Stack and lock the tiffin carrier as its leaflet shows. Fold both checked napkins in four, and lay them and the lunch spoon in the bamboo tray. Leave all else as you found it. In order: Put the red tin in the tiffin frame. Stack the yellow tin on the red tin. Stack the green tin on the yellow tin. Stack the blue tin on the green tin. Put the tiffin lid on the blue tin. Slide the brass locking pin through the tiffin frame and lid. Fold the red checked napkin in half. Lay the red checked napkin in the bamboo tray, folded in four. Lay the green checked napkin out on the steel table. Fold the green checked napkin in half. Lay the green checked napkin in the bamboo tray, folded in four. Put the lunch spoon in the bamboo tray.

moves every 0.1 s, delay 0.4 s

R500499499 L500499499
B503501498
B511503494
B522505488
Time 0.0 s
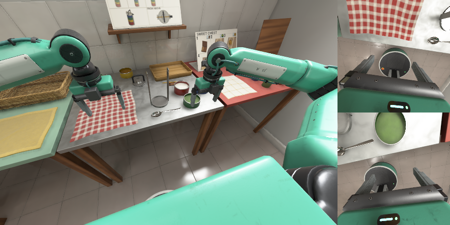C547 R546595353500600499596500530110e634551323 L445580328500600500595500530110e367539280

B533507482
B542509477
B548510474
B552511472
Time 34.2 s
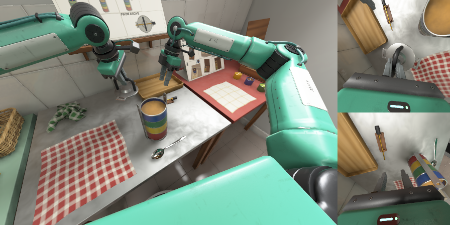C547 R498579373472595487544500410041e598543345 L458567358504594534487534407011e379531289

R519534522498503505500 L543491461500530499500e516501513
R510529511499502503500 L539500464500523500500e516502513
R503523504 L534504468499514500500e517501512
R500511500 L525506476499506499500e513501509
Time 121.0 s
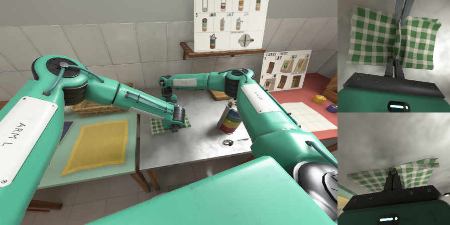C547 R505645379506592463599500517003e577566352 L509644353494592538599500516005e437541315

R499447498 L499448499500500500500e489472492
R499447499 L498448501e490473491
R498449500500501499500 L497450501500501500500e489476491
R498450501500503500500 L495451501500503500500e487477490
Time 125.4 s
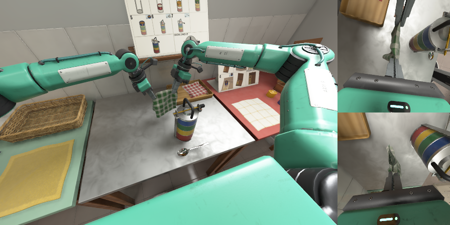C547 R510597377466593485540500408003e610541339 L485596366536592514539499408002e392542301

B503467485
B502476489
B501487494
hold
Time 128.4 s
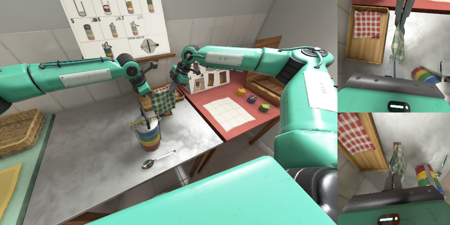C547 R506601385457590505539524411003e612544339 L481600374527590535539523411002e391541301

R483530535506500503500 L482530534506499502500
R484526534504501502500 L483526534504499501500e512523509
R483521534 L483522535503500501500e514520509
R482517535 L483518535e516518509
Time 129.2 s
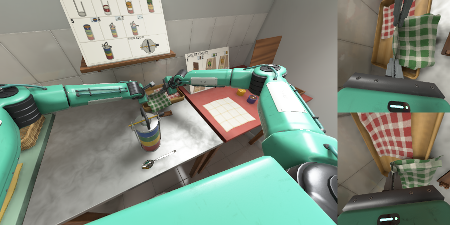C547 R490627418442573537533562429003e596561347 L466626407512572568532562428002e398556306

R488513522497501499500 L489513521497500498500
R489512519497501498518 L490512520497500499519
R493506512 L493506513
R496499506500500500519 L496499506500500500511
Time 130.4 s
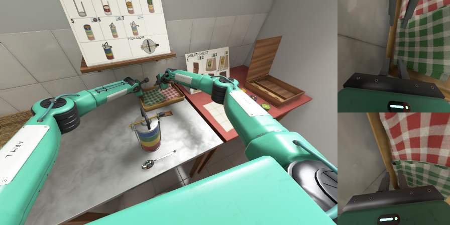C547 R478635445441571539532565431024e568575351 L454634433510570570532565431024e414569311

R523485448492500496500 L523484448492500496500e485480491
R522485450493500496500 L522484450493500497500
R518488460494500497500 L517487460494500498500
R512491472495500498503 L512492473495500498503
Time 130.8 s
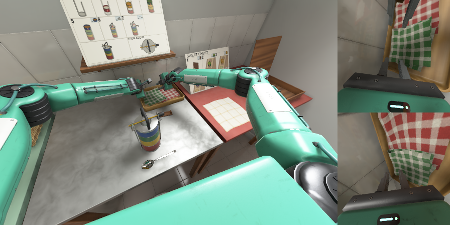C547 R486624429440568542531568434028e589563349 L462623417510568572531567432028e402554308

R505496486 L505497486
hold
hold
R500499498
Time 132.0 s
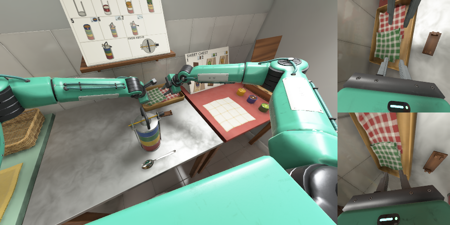C547 R496617405444576533534558426031e606552342 L472616394514576564534557425031e395545303

R521504441486498498500 L462487456488498502500e471481474
R519505440486498498500 L461488456488498501500
R517507440486498498500e522502485 L461488456488498501500
R516509439485498498500e519503486 L461486455487498502500
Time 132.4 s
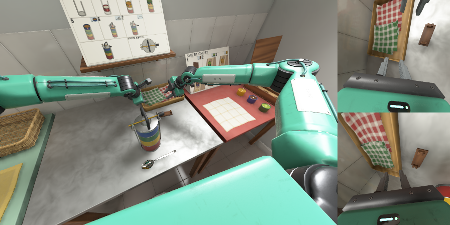C547 R502617392444580524536549420031e612552339 L464613384512581557535551421031e389541299

R515510438485497499500e518505486 L461486455487498502500
R513510438486497499500e514507488 L461487455488498502503
R508510439487498498500e510505492 L461486455488498502500
R503511441489498498500e505506496 L461486455487498502503
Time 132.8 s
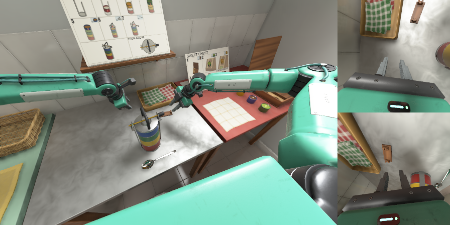C547 R510620367446584505539530413031e623553332 L447608366508590542536537414034e375534286

R496512445491499499500e498505502 L461486455487498502500
R490513447492499499500e490504509 L461486455487498502500
R485514451493499499500 L461486455488498502500
R483516457495499499500 L463488458488498502500
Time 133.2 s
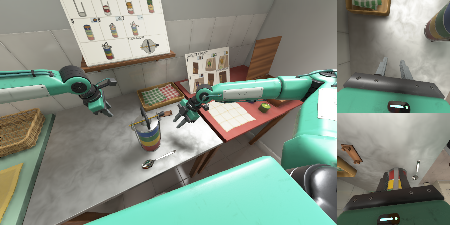C547 R514625340447584487542512410031e630555326 L430602347505597526538522410038e363530271

R485517470497499500500 L472489467490498501500
R489515485 L482493478494499501503
R494509494 L492496489497500501500
hold
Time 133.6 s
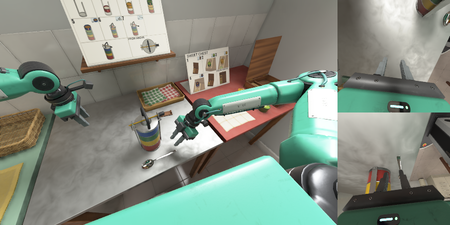C547 R509631318449583477543501410031e627557329 L413597328502600508540507409038e354529254

hold
R501499499 L500499499
hold
hold
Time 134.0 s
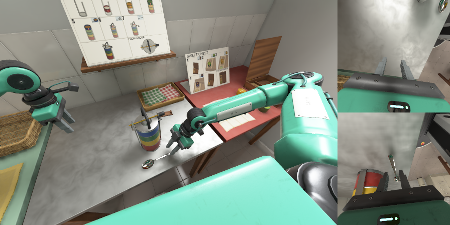C547 R505636312449582475544500410031e621561335 L406594320501600500541500409041e351531245

hold
hold
hold
R501500500
L501499499
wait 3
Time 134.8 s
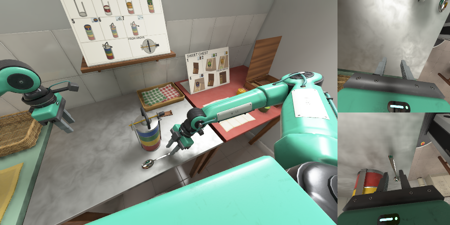C547 R505636312449582475544500410031e621561335 L406594320500600500541500409041e351531245

R498504497500500500497
R494509495
R491513494
R489515494e484507511
R490513494500500501500 Le502496502
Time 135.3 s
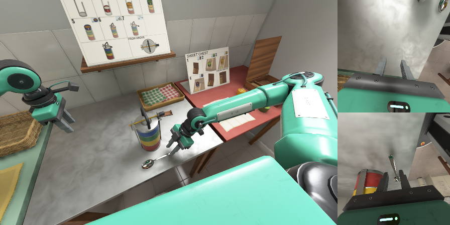C547 R505637312449582475544500410031e621561335 L406594320500600500541500409041e351531245

R493509495500500501497
R497505496
R499502498500500500497
hold
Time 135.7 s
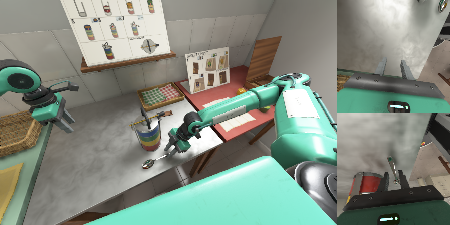C547 R502642310449582475544500410028e615564338 L406594320500600500541500409041e351531245

R499501500500500500497
hold
R499502499500500500497
hold
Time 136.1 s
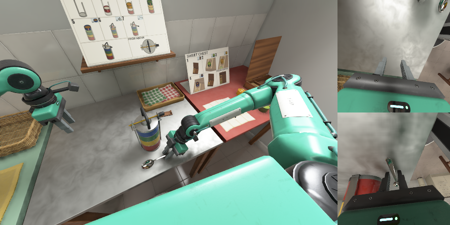C547 R499645309448582474544500410022e613566340 L406594320500600500541500409041e351530245

R499502499500500500497
hold
R499502498500500500497
hold
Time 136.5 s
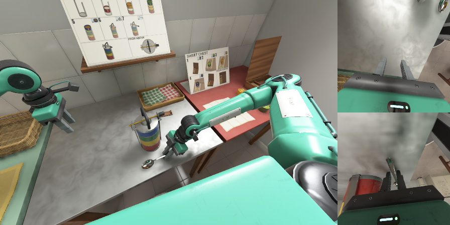C547 R499645309449582474544499410016e612566340 L406594320500600500541500409041e351530245

R499502498500500500497
hold
R500502499
hold
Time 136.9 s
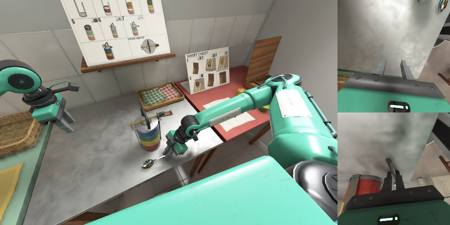C547 R499645309449582474544500410011e612566340 L406594320500600500541500409041e351530245

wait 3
R504492500
R509482502
R516472505
R523468508
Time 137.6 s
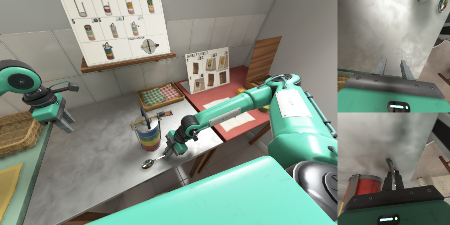C547 R499645309449582474544500410009e612566340 L406594320500600500541500409041e351530245

R533472515
R543480521
R547486526e543495457
R545490529
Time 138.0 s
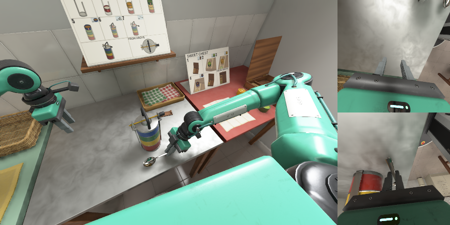C547 R503638310449582474544499410009e619562336 L406594320501600500541500409041e351530245

R536491534
R526492539500501500500
R513494545
R502495549500501499500
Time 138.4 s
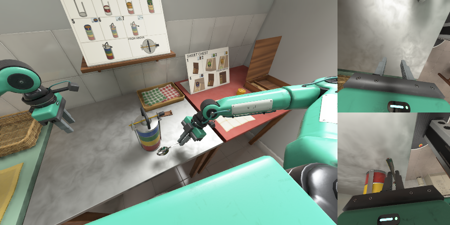C547 R518629318448582474544500410009e637558320 L406594320501600500541500409041e351530245

R492496554e476493529
R485496556e470493534
R482496556501501500500e468496533
R482497555501502500500e467499531
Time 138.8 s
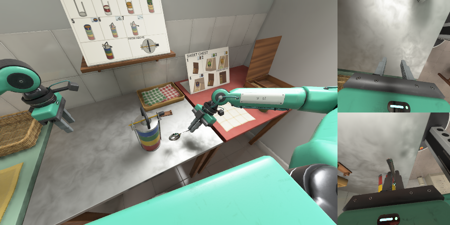C547 R532625337448581475543500410009e643558312 L406594320500600500541500409041e351530245

R481498555e462501532
R479498554e459502531
R478499553e457503529
R477499553
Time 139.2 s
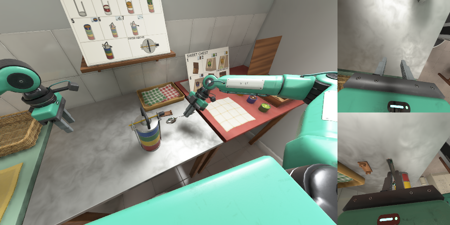C547 R528623361448582475543499409009e632555325 L406594320500600500541500409041e351530245

R477500552501501500500
R477501551
R480506545
R484511536
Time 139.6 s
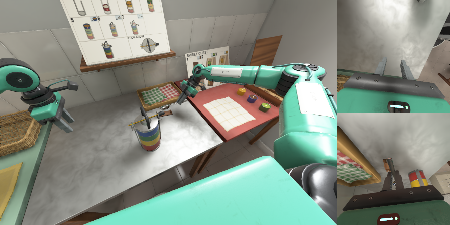C547 R519622386448582475542499409009e615555338 L406593320500600500541500409041e351530245

R491516521
R496518508
R500512501
hold
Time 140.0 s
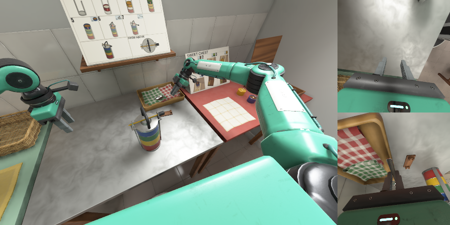C547 R509624408448582476541499409009e594560348 L406593320500600500541500409041e351530245

hold
hold
R501507499e494502501
R501515498
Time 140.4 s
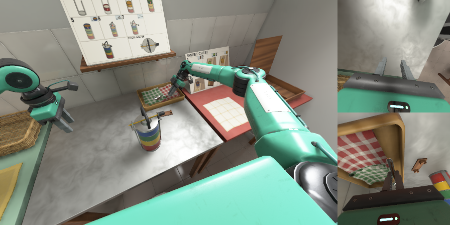C547 R507630414448582476541500409009e585565350 L406593319500600500541500409041e351530244

R501519497
R500520497 L501500499
R500516498500500501500
R500513499500500501511
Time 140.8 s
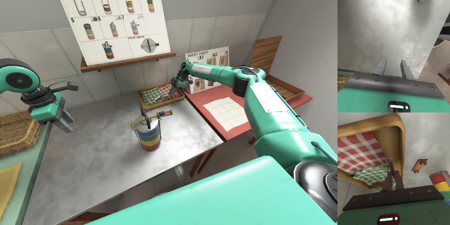C547 R507632414448582477541500409009e585565351 L406594319500600500541500409041e351530245

hold
hold
hold
R501498498
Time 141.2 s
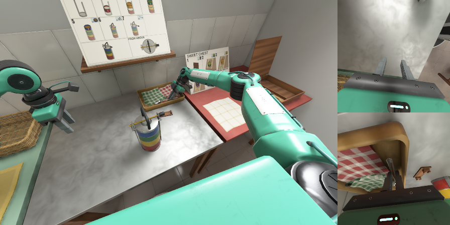C547 R507641414448582476541500409009e584570350 L406594319500600500541500409041e351530245

R501491498
R501482499
R501472499
R502467497500500500503
